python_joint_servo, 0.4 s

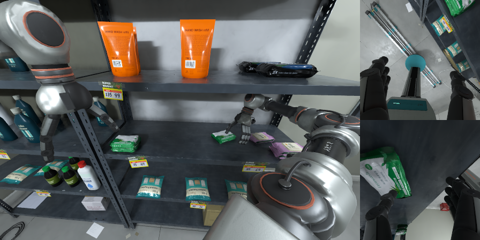R joints 74 105 -82 71 -63 93 -12, 315 -705 72, 9 37 -93, -93 37 6, 105, tips 0 -60 147, 23 62 148, 0 62 148, -23 62 148. L joints 124 4 -97 69 -56 98 -25, 481 -57 308, 0 0 -100, 0 -100 0, 126, tips 0 76 145, 23 -74 147, 0 -74 147, -23 -74 147. Torso joints 730. Base. Head -44 29. Camera 116 -63 508, 63 -60 -49, -69 -72 0
right.servo_j([1.299, 1.839, -1.431, 1.239, -1.102, 1.623, -0.213])
right.gripper.move(0.105)
right.move_thumb(0.000, -0.060, 0.147)
right.move_index(0.023, 0.062, 0.148)
right.move_middle(0.000, 0.062, 0.148)
right.move_ring(-0.023, 0.062, 0.148)
left.servo_j([2.173, 0.065, -1.698, 1.202, -0.981, 1.711, -0.430])
left.gripper.move(0.126)
left.move_thumb(0.000, 0.076, 0.145)
left.move_index(0.023, -0.074, 0.147)
left.move_middle(0.000, -0.074, 0.147)
left.move_ring(-0.023, -0.074, 0.147)
torso.move(0.730)
base.move(0.000, 0.000, 0.000)
head.move(-0.760, 0.507)

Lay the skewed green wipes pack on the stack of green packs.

right.servo_j([1.284, 1.582, -1.319, 0.763, -1.209, 1.786, -0.438])
right.gripper.move(0.116)
right.move_thumb(0.000, -0.068, 0.145)
right.move_index(0.023, 0.066, 0.146)
right.move_middle(0.000, 0.066, 0.146)
right.move_ring(-0.023, 0.066, 0.146)
left.servo_j([2.173, 0.067, -1.697, 1.204, -0.980, 1.712, -0.429])
